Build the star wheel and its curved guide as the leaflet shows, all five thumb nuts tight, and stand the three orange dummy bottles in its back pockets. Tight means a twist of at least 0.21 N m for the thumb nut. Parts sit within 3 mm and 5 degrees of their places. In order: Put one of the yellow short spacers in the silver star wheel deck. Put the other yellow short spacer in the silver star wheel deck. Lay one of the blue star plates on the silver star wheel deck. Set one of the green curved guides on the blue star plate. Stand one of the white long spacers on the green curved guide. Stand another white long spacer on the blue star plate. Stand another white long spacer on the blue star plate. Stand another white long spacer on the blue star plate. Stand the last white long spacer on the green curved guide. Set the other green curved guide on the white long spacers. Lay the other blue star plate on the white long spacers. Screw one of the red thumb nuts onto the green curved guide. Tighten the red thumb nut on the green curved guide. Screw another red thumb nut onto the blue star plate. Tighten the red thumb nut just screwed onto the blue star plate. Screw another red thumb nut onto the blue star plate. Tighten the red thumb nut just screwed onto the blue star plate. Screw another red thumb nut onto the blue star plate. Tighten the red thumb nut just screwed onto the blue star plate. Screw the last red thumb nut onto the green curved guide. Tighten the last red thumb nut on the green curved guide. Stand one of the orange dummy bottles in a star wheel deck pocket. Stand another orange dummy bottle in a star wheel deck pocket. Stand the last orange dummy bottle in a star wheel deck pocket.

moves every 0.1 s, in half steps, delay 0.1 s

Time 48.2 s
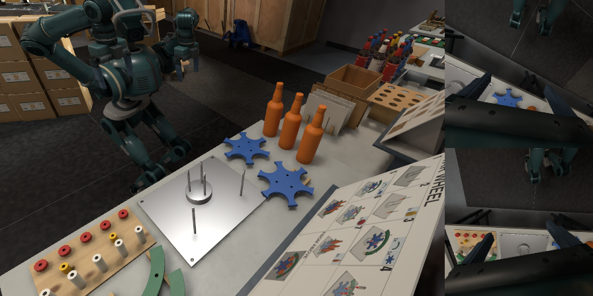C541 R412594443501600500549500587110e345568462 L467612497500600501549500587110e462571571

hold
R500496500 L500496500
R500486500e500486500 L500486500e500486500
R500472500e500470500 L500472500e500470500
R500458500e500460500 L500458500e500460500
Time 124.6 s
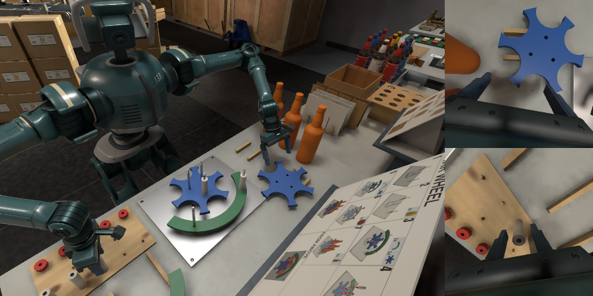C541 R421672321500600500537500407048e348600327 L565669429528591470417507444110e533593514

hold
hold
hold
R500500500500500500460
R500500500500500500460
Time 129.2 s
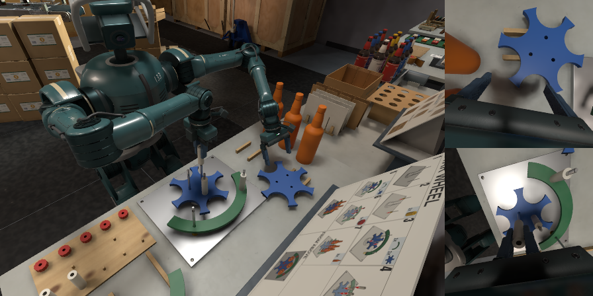C541 R487638398500600499569500428020e440577340 L565669429528591470417507444110e533593514

hold
R500516500
R500534500
R500556500
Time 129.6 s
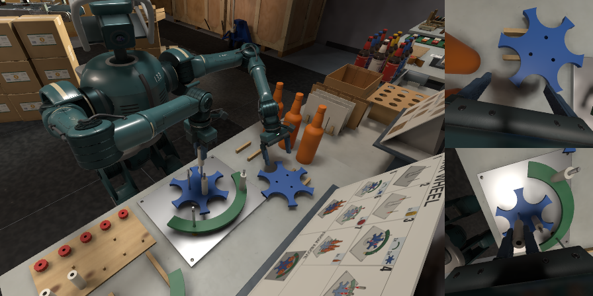C541 R487639398500600499569500428020e440578340 L565669429528591470417507444110e533593514

R500572500
R500580500
R500578500
R500556498
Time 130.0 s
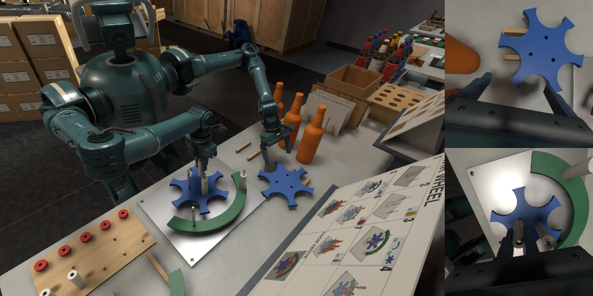C541 R487654398500600499569500428020e442586340 L565669429528591470417507444110e533593514

R500530498
R500510500
hold
hold
R500502500500500500528
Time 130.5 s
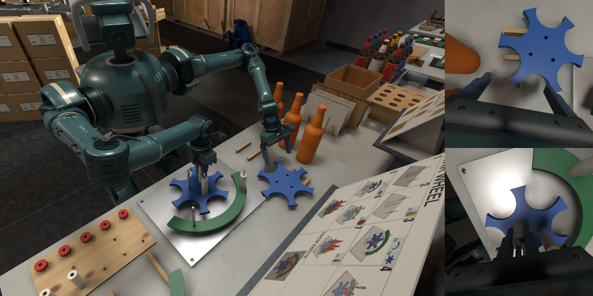C541 R487661398500600499569499428020e443590340 L565669429528591470417507444110e533593514

hold
hold
hold
hold
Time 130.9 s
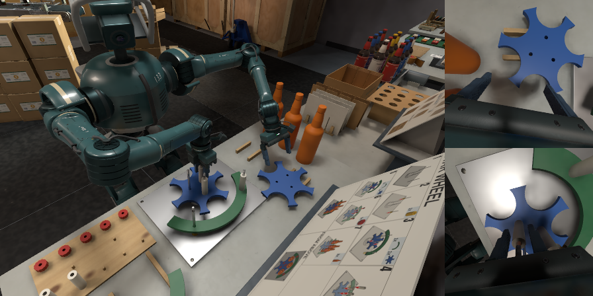C541 R487662398500600499569499428042e443590340 L565669429528591470417507444110e533593514

hold
R500484500
R500456500
R495430493500498500500e485456494
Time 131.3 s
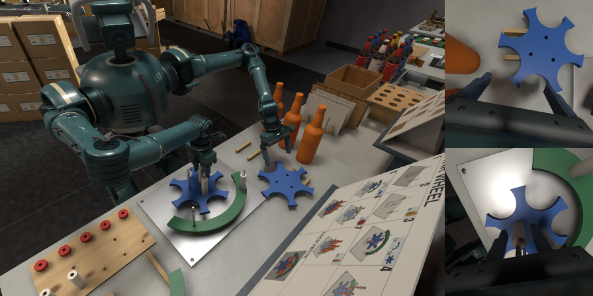C541 R487661398500600499569499428048e443589340 L565669429528591470417507444110e533593514

R484414482500494500500
R466422463500492500500
R447446441500492500500
R435468425500490500500
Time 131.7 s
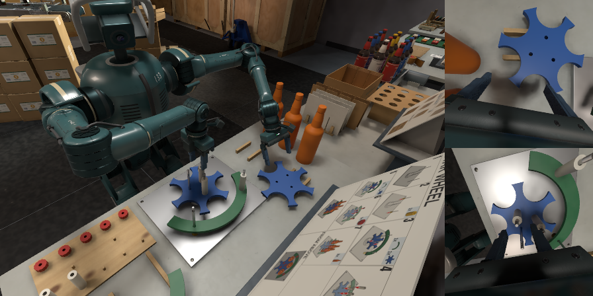C541 R483644394501600499572499430048e437580336 L565669429528591470417507444110e533592514

R430484418500490502500
R428494418500490502500
R428502418500490502500
R428506418500490500500e388514465
